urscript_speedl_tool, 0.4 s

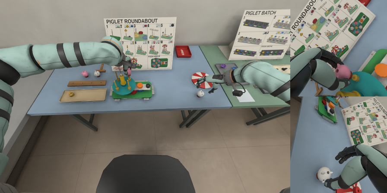R 316 444 336, 2 100 3, -78 -1 63, 50, tips 12 8 104, 20 70 105, 6 71 105. L -93 386 410, 0 100 0, -15 0 -99, 28, tips 13 -18 104, 20 -59 105, 6 -58 106. Base. Head 1 46. Camera 518, 0 84 54, 100 0 0

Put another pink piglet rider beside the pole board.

speedl(in_tool([0.000, 0.000, 0.000, 0.00, 0.00, 0.00]), a=5) # right
rq_move(96) # right
set_thumb([0.000, 0.000, 0.000]) # right
set_index([0.000, 0.000, 0.000]) # right
set_middle([0.000, 0.000, 0.000]) # right
speedl(in_tool([0.000, 0.000, -0.091, 0.00, 0.01, 0.00]), a=5) # left
rq_move(213) # left
set_thumb([0.000, 0.000, 0.000]) # left
set_index([0.000, 0.000, 0.000]) # left
set_middle([0.000, 0.000, 0.000]) # left
set_base([0.000, 0.000, 0.000])
set_head([0.00, 0.00])
